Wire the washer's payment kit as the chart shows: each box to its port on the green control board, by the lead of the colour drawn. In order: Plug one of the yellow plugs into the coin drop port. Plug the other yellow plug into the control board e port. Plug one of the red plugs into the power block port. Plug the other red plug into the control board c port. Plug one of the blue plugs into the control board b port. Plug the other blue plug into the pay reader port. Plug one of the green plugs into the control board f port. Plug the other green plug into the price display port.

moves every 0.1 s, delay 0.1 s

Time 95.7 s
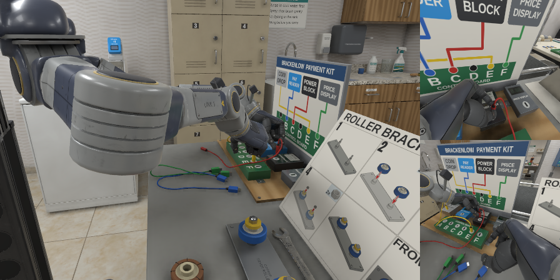C520 R524568425484582555596500528015t515526624i515568625m507544574r490540566l479539560e476516317 L558582464510576436402497481000t514464624i516442627m506455564r490457557l478459552e449547498

hold
L498501500
L497503500500500499500
L496504500501500498500
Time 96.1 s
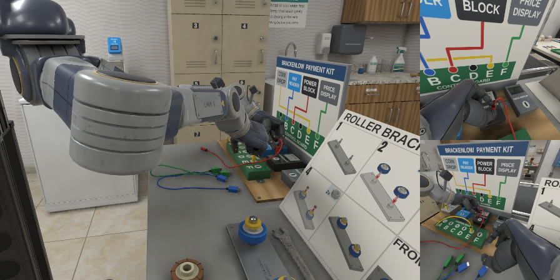C520 R524568425484582555596500528015t515526624i515568625m507544574r490540566l479539560e476516317 L558582464510576436402497481000t514464624i516442627m506455565r490457557l478459552e449547498

L497504501
L498505500
L498504499
L498503500
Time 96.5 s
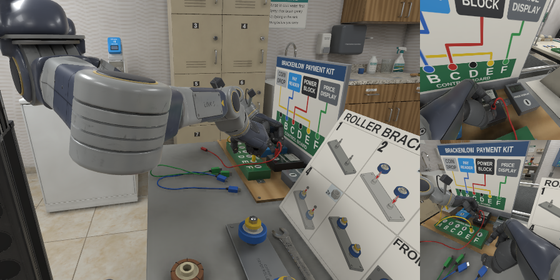C520 R524568425485582555596500528015t515526624i515568625m507544574r490540566l479539560e476516317 L558584464511577437402499481000t514464624i516442627m506455565r490457557l478459552e448549498

L498503501
L498503500t502489497i501510497
Lt502487496i501512496
Lt501486496i501513496m500500499r500500499
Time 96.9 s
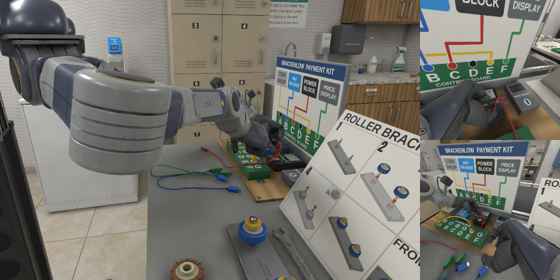C520 R524568425485582555596500528015t515526624i515568625m507544574r490540566l479539560e476516317 L558585464511577437402499481000t514463624i516442627m506455565r490457557l478459552e448549498

Lt501485495i502515495l500499499
Lt502483494i503518494
L498503501t503477491i505525490m500500499
L498504501t503475490i505526489
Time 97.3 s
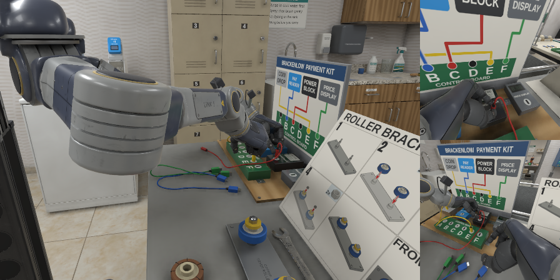C520 R524568425485582555596500528015t515526624i515568625m507544574r490540566l479539560e476516317 L558585464511577437402499481000t514463624i516442627m507455564r490457557l478458551e448549498

L497505500t503475489i505526489
L497505500t502476490m500500499
L497505500
L498505500
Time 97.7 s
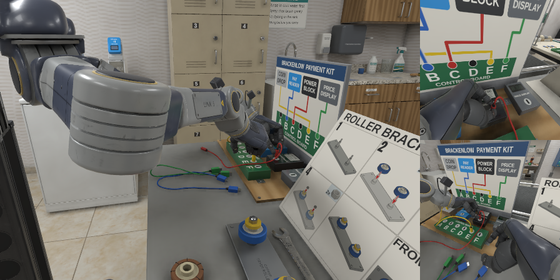C520 R524568425485582555596500528015t515526624i515568625m507544574r490540566l479539560e476516317 L558586464512577437402499481000t515462624i516442627m507455563r490457556l478458551e447550497

hold
hold
L497503500t502479492i504523491
L497501500t501491497i502510497
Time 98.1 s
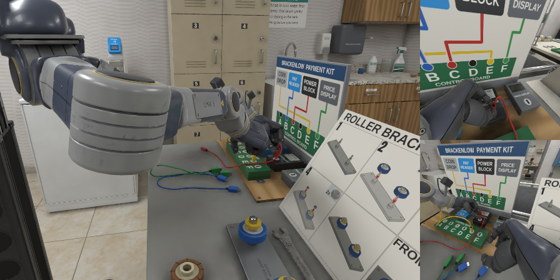C520 R524568425485582555596500528015t515526624i515568625m507544574r490540566l479539560e476516317 L558586464512576437402499481000t515462624i516442627m507455563r490457556l478458551e448550497

L498499500500499500500t500501500i499500500
L498497499501498498500t500502500i499498500
L499493499501496495500t500503500i499497500
L499490499501495494500t500503500i499497499
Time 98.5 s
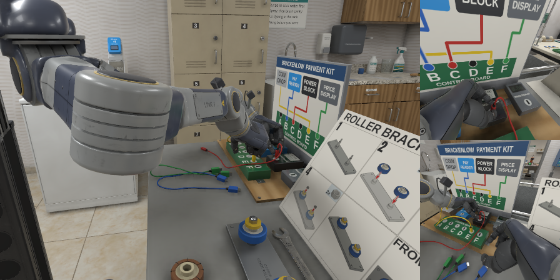C520 R524568425484582555596500528015t515526624i515568625m507544574r490540566l479539560e476516317 L558585463514577438402501479003t514465625i516439627m507455563r490457556l478458551e447551498

L499491499501497496500t501506500i499495499m500501504r500501502l501502502
Lt500503500i499497499r500503504l500501503
Lt501502500i500499499m500501508r500502506l501502506
Lm500500505r500500504l500500504
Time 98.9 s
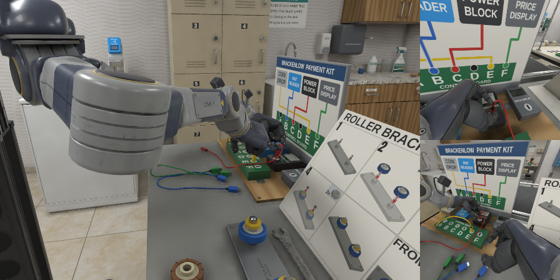C520 R524568425485582555596500528015t515526624i515568625m507544574r490540566l479539560e476516317 L558583463520577439403506476009t515469625i515436626m507456566r490460560l478460553e444553499

Lt501495500i501506500m500500507r500500506l501501505
Lt500494500i500505500r500500504
Li501506500
L499500500t500495500i501506500
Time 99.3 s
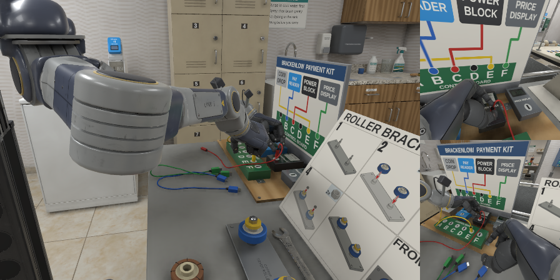C520 R524568425485582555596500528015t515526624i515568625m507544574r490540566l479539560e476516317 L558583463520577439403506476002t515465625i516441626m507456574r490460566l479461559e444553499

Lt500495500i501506500
L498500501t500496498i500504498
L497501501t501489495i502510495m500500497r500500498l500500498
L497503502t502482492i503517492r500500497
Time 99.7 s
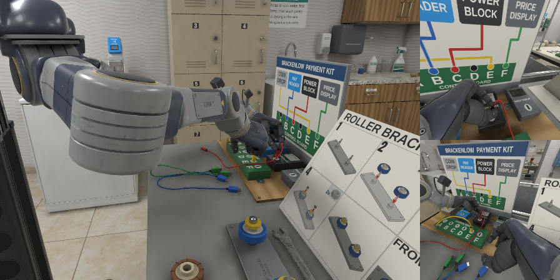C520 R524568425484582555596500528015t515526624i515568625m507544574r490540566l479539560e476516317 L558583463520577439403506476000t515463625i516443626m507456574r490460566l479461559e445553499

L497503502t501480492i503520492m500500497l501500497
L497503502t501480492i503520491m500500497r500500497
Lt500483494i503517493m500500497r500500497l501499497
Li503518492m500500497r500500497
